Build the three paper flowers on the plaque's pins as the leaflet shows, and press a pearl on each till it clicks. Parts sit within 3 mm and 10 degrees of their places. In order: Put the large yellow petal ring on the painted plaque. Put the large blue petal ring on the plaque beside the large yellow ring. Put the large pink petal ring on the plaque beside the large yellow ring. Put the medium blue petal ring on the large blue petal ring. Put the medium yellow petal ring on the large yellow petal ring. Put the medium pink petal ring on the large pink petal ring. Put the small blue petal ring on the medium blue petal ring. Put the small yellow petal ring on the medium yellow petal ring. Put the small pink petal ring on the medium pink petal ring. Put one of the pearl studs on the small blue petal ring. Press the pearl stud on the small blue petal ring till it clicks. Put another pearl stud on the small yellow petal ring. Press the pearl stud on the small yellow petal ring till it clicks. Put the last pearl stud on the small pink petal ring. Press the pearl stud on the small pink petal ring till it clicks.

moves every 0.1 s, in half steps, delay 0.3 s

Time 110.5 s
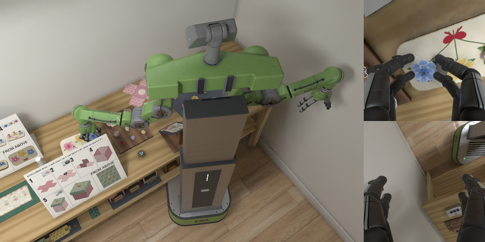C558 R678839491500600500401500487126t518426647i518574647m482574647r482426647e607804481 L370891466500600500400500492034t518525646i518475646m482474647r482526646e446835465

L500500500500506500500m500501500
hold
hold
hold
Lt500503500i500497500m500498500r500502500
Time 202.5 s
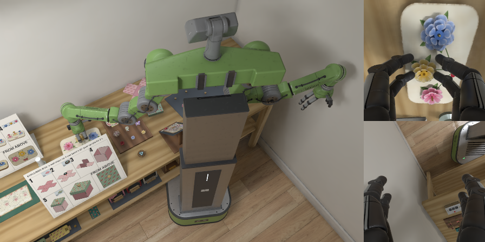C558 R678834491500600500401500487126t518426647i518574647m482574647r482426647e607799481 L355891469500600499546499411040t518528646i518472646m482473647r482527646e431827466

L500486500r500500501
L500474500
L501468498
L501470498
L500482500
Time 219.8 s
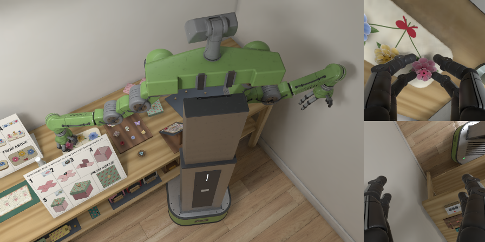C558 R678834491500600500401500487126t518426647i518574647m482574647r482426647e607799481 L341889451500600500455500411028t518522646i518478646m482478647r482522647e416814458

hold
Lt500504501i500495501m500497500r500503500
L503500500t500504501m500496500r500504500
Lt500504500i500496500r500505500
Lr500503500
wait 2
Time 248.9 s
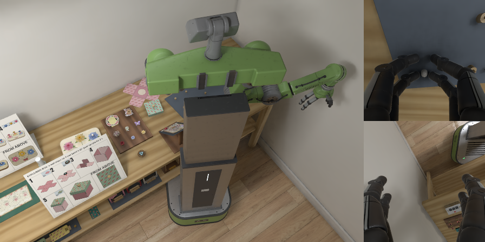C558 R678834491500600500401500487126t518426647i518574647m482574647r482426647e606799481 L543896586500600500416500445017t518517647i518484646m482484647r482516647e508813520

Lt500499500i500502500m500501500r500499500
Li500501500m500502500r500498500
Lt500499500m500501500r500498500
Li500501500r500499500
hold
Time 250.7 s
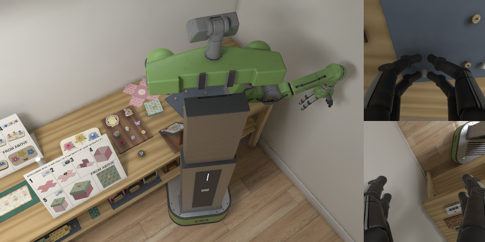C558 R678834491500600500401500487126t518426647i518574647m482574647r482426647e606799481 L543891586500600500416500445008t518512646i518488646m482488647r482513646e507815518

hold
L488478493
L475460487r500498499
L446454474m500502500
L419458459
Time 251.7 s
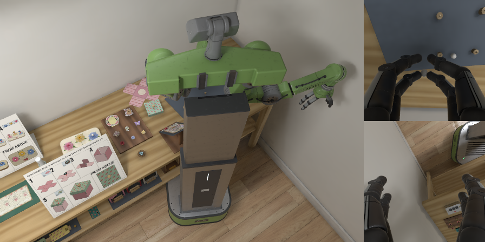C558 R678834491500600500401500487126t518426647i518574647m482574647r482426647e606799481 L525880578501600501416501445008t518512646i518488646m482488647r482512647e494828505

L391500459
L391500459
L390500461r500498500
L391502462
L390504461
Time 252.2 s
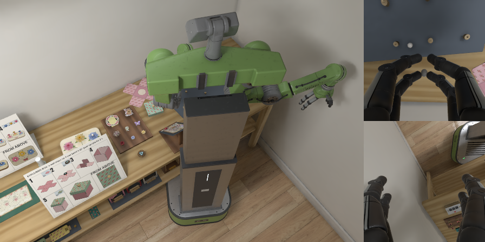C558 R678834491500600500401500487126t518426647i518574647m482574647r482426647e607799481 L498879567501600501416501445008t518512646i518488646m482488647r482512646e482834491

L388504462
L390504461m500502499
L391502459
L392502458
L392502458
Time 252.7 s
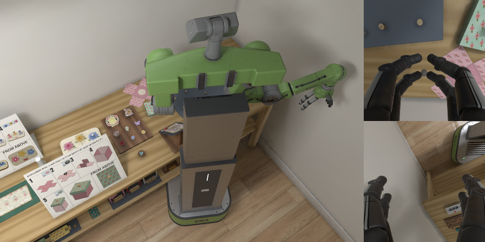C558 R678834491500600500401500487126t518426647i518574647m482574647r482426647e607799481 L469880558501600501416501445008t518512646i518488646m482488647r482512647e476836482

L392500455r500497499
L394500449
L397498446
L398498441
L402498437r500498498
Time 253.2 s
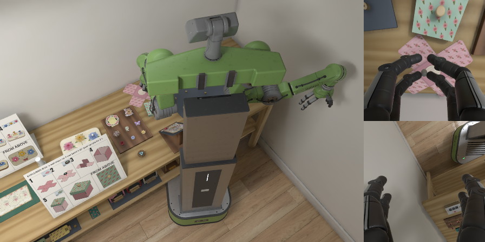C558 R678834491500600500401500487126t518426647i518574647m482574647r482426647e607799481 L442880547501600501416501445008t518512646i518488646m482488647r482512647e471836478

L406498432
L407496431
L409496428
L412496424m500503499
L414496421r500498500
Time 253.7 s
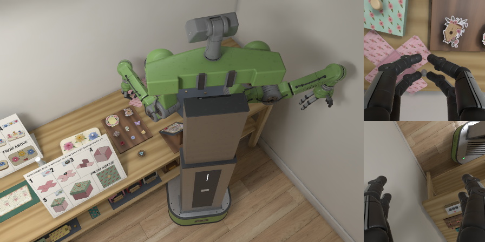C558 R678834491500600500401500487126t518426647i518574647m482574647r482426647e607799481 L416879531501600501416501445008t518512646i518488646m482488647r482512646e466835476

L417498418
L418498417
L420498415
L422498415
L424500413
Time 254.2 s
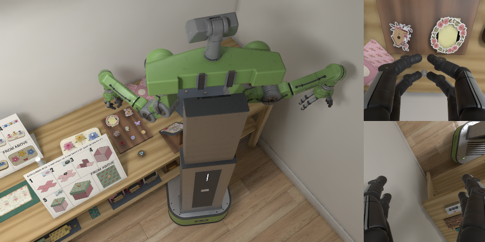C558 R678834491500600500401500487126t518426647i518574647m482574647r482426647e607799481 L394879512501600501416501445008t518512646i518488646m482488647r482512646e458833474

L426500413
L426500410
L428502412
L428504412m500502499
L431508411
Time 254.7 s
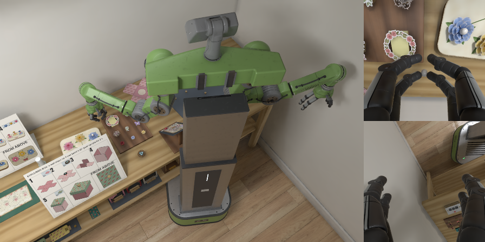C558 R678834491500600500401500487126t518426647i518574647m482574647r482426647e607799481 L374879489501600501416501445008t518512646i518488646m482488647r482512647e445829471

L435510415
L448514434
L465516455
L485510477
L496502492
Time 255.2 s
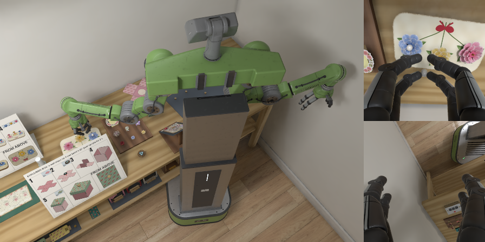C558 R678834491500600500401500487126t518426647i518574647m482574647r482426647e607799481 L356881467501600501416501446008t518512646i518488646m482488646r482512647e431823464

Lm500502500r500497500
hold
hold
hold
hold
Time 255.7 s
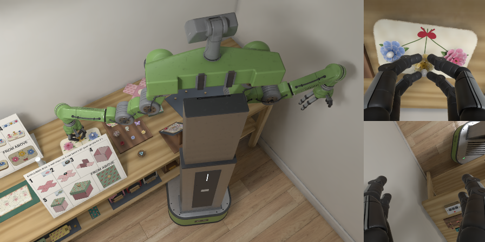C558 R678834491500600500401500487126t518426647i518574647m482574647r482426647e607799481 L352883463501600500416501445008t518512646i518488646m482488647r482512647e429823463

L502500501
Lr500498499
hold
Lr500498498
hold
L501506498m500503498
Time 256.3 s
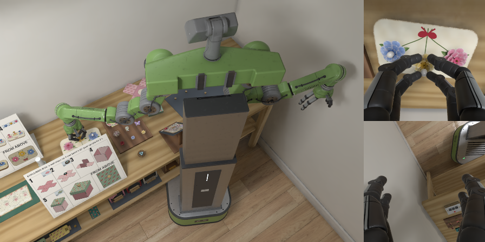C558 R678834491500600500401500487126t518426647i518574647m482574647r482426647e607799481 L353883463500600500416501445008t518512646i518488646m482488647r482512647e429823463

L501516498
L501518498
L501510498
L501504498
L501502498
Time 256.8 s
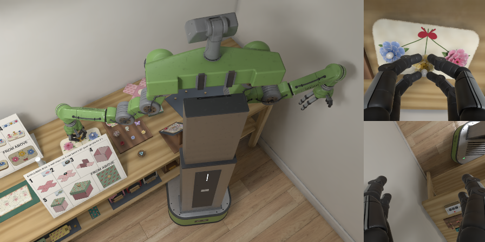C558 R678834491500600500401500487126t518426647i518574647m482574647r482426647e607799481 L353885463501600500416501445008t518512646i518488646m482488646r482512646e429823463

L501502498
Lm500502500r500498500
L500502500
hold
hold
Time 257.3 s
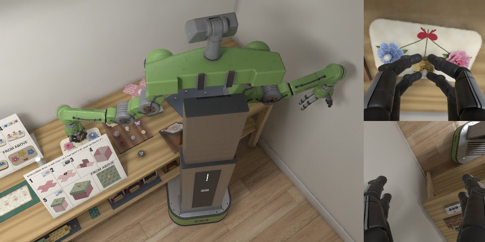C558 R678834491500600500401500487126t518426647i518574647m482574647r482426647e607799481 L353886463500600500416501445008t518512646i518488646m482488646r482512646e429823463

hold
hold
hold
L503500500
hold
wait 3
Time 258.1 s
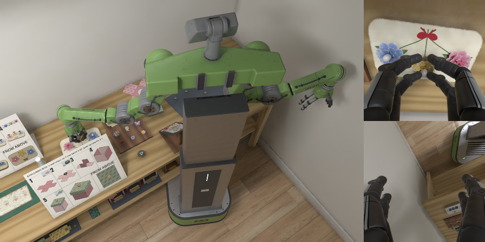C558 R678834491500600500401500487126t518426647i518574647m482574647r482426647e607799481 L353887463500600500416501445008t518512646i518488646m482488647r482512647e429823463

hold
L500500500
hold
Lr500497499
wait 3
L503500500
L503502500
hold
L500502500r500498499
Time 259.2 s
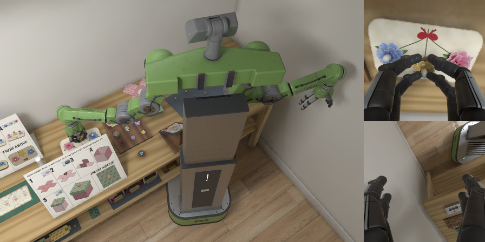C558 R678834491500600500401500487126t518426647i518574647m482574647r482426647e607799481 L353887463500600500416501445008t518512646i518488646m482488647r482512647e429823463

L500502500
L500502500
hold
hold
hold
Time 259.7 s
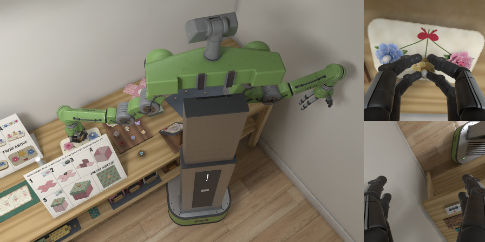C558 R678834491500600500401500487126t518426647i518574647m482574647r482426647e607799481 L353888463500600500416501445008t518512646i518488646m482488647r482512646e429824463

L501500498
L501502498
hold
hold
hold
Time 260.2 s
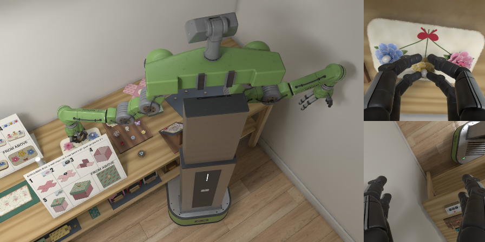C558 R678834491500600500401500487126t518426647i518574647m482574647r482426647e607799481 L353888463500600500416501445008t518512646i518488646m482488647r482512646e430824463

Lt500503500i500497500m500500498r500501499
Lm500499498r500502499
Lm500499499r500502500
Lm500499500
L500496500m500499501r500501501
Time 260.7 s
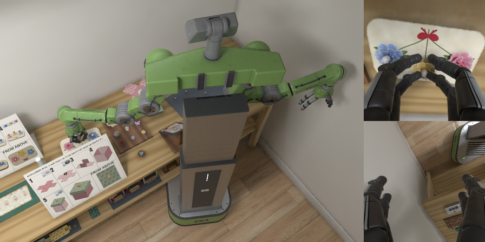C558 R678834491500600500401500487126t518426647i518574647m482574647r482426647e607799481 L353888463500600500416501445012t518514646i518486646m482487646r482513646e430824463

L502492501m500499501
L503492500m500499501
hold
hold
hold
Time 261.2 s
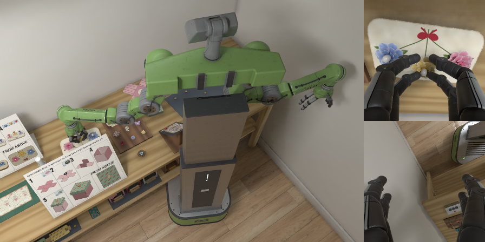C558 R678834491500600500401500487126t518426647i518574647m482574647r482426647e607799481 L353887463500600500416500446014t518515646i518485646m482486646r482515647e430824463

Lt500495500i500504500m500505500r500495500
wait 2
Lt500498499i500503499m500504498r500496498
Lt500495498i500508497m500508496r500491496
L500500500t500500501i500501500m500501500r500499500
L500502500t500501501
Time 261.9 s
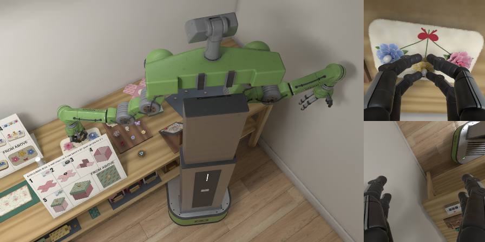C558 R678834491500600500401500487126t518426647i518574647m482574647r482426647e607799481 L353887463500600500416501445005t518510646i518489646m482489647r482511647e430824463

L500504500m500498502r500503502
L501506498i500499501
hold
L500506500r500502501
Lm500498501
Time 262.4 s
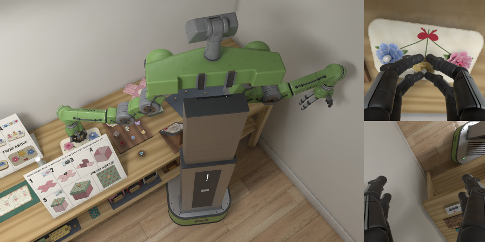C558 R678834491500600500401500487126t518426647i518574647m482574647r482426647e607799481 L353887463500600500416500445003t518510647i518491646m482491646r482509646e430824463

L500502500m500498502
L501498498
L500492500
L500484500m500498501
L502482501m500500499r500499499
L503488500
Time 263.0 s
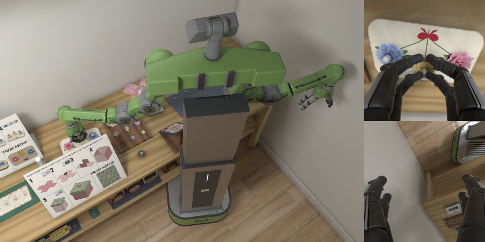C558 R678834491500600500401500487126t518426647i518574647m482574647r482426647e607799481 L353887463500600501416501445004t518510647i518490646m482490647r482511647e430824463

Lm500501499
hold
hold
L511486512499504502500t500506500i500494500m500495500r500506500
L525472526499510502500t500511500i500489500m500489500r500511500
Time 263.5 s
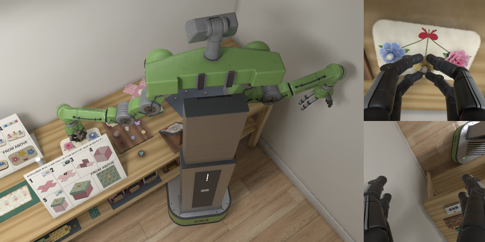C558 R678834491500600500401500487126t518426647i518574647m482574647r482426647e607799481 L353885463500600500416500445004t518510647i518490646m482490647r482510646e430823463

L549472551500514500500t500511500i500488500m500489500r500512500
L566478570501518498500m500492500
L576486581500518497500t500503500
L575492585498520499500
L575496585501520498500
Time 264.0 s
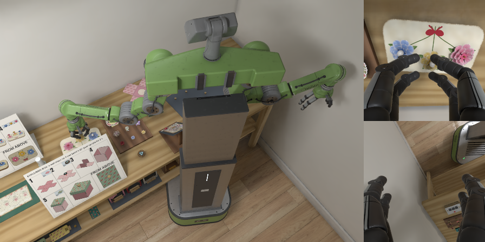C558 R677834491501600500401501487126t518426647i518574647m482574647r482426647e607799481 L360880470499600500412499452024t518520647i518481646m482481647r482519646e438827467

L576496587501520498500
L575496585501520498500
L575496585501520498500
L575496585501520498500
L575494585500520497500
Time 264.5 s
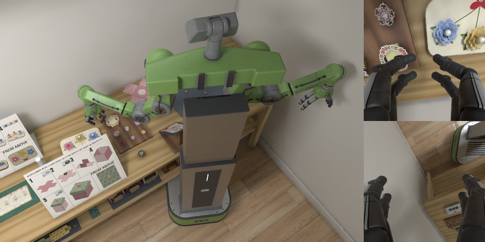C558 R678834491501600500401501487126t518426647i518574647m482574647r482426647e607799481 L380878493499600499405499468028t518522647i518478647m482478647r482522646e454831472

L575492585501520498500
L576492584501520498500
L577492582501520498500
L579490581503520497500
L582490576503520497500
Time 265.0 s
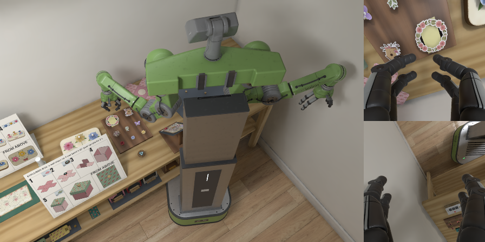C558 R678834491500600500401500487126t518426647i518574647m482574647r482426647e607799481 L400876515499600499401499486028t518522647i518478647m482478647r482522646e463832475

L587488574501520498500
L588488570501520498500
L591490565501520498500
L596492559501518498500
L599494553501518498500
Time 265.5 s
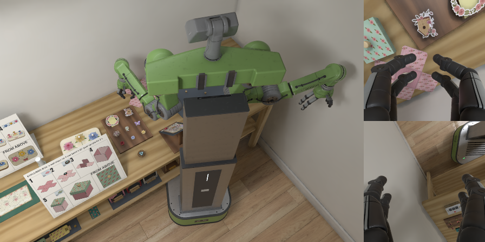C558 R678834491500600500401500487126t518426647i518574647m482574647r482426647e607799481 L422873536499600499400499504028t518522647i518478647m482478647r482522646e468832478

L600498549500520497500
L604502544500520497500
L606506538503520497500
L607508534503520497500
L607512531501520498500
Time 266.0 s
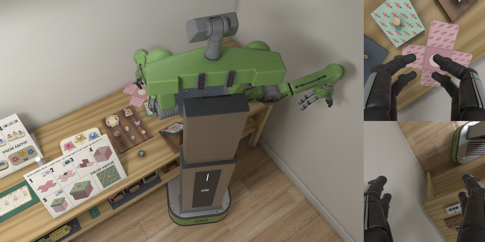C558 R678834491500600500401500487126t518426647i518574647m482574647r482426647e607799481 L447872550499600499402499522028t518522647i518478647m482478647r482522646e472832482

L606516528501520498500
L607522524500520497500
L607524524500520497500
L606528523501520498500
L604532521503520497500
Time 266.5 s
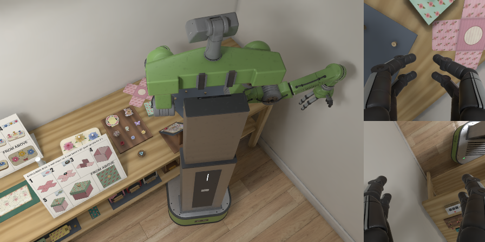C558 R678834491500600500401500487126t518426647i518574647m482574647r482426647e607799481 L476875559499600500408499539028t518522647i518478647m482478647r482522646e478833486

L601538519503518497500
L594542515501518498500
L571542512501516498500
L545536509503510497500
L520522504503506497500
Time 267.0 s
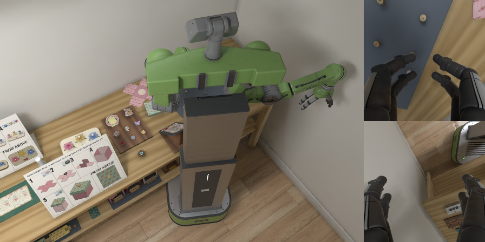C558 R678834491500600500401500486126t518426647i518574647m482574647r482426647e606799481 L504884565499600499416500555028t518522647i518478647m482478647r482522646e486833492

hold
hold
hold
hold
hold
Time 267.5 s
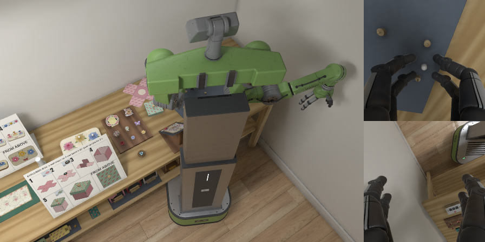C558 R678834491500600500401500487126t518426647i518574647m482574647r482426647e606799481 L512890566500600500420500561028t518522647i518478647m482478647r482522646e488833493

hold
L497498497
hold
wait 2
L500514497t500495500i500505500m500505500r500496500
L500526497
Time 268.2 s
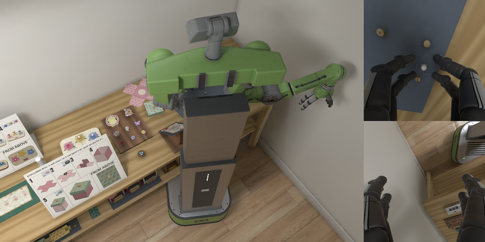C558 R678834491500600500401500487126t518426647i518574647m482574647r482426647e606799481 L512890566500600500420500560028t518522647i518478647m482478647r482522646e488833493

L497526497m500504500r500496500
L497520497t500497499i500505499m500506498r500495499
Lt500499500i500501500m500501500r500498500
L500502497t500501500
L500500497m500498501
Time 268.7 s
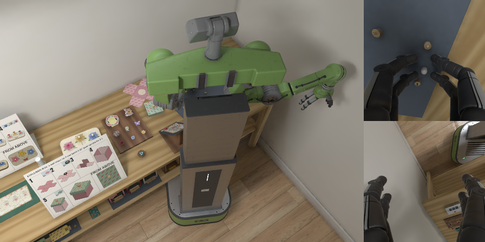C558 R678834491500600500401500487126t518426647i518574647m482574647r482426647e606799481 L512895566500600500420500560019t518517647i518482646m482483647r482518646e488834493

Lt500501500
Lt500497500i500502500m500503500r500498500
Lt500495500i500504500m500504500r500496500
Lt500495500m500504500r500496500
Lt500499500i500502500m500502500r500498500
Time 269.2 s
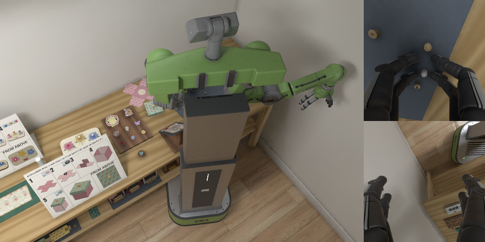C558 R678834491500600500401500487126t518426647i518574647m482574647r482426647e606799481 L512896566500600500420500560018t518517647i518483646m482484647r482517646e488834493

Lt500499500i500502500m500501500r500499500
Lt500499500m500502499r500499500
hold
Lm500501500
hold
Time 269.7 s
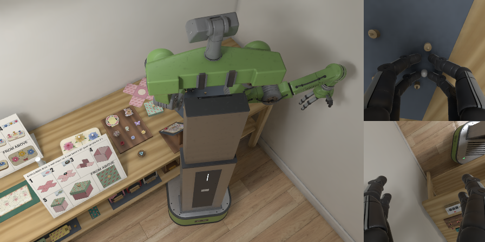C558 R678834491500600500401500487126t518426647i518574647m482574647r482426647e606799481 L512896566500600500420500560009t518513647i518487646m482487647r482513646e488834493

Lr500498500
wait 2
Lr500498500
L498496499
L498492499m500501499
L500486497
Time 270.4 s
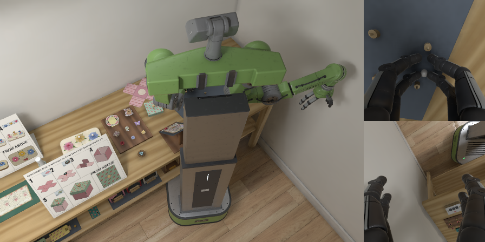C558 R678834491500600500401500487126t518426647i518574647m482574647r482426647e606799481 L512896566500600500420500560008t518512647i518488646m482487647r482513647e488834493

L500482497m500502499r500498499
L498480499500500500500
L498480499
hold
L498494499
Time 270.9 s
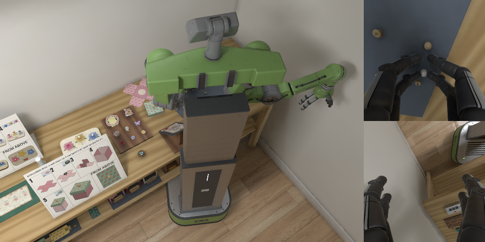C558 R678834491500600500401500487126t518426647i518574647m482574647r482426647e606799481 L512893566500600500420500560008t518512647i518488646m482487647r482512647e488834493

hold
Lm500503499
hold
L497496497
L487480497500498500500
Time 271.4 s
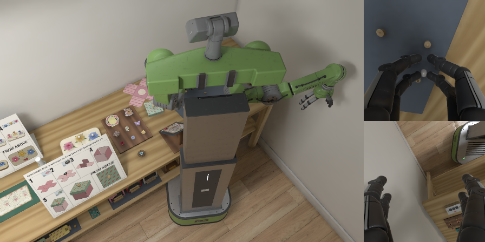C558 R678834491500600500401500487126t518426647i518574647m482574647r482426647e606799481 L512891566500600500420500560008t518512647i518488646m482487647r482512647e488833493

L472464493500496500500
L442456486500492500500
L414458481500490500500
L397466477500490500500
L391476475499490502500
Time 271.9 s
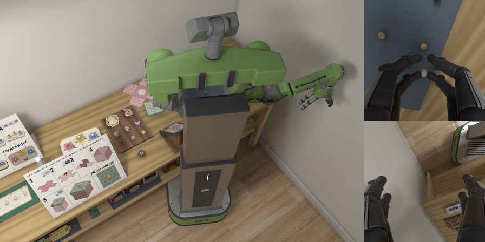C558 R678834491500600500401500487126t518426647i518574647m482574647r482426647e606799481 L506885565500600500418500558008t518512647i518488646m482487647r482512647e485833491

L390484473499490502500r500498499
L390488473497490500500m500503500
L389490471499490502500
L389492471499490502500
L389494468499490502500m500503499
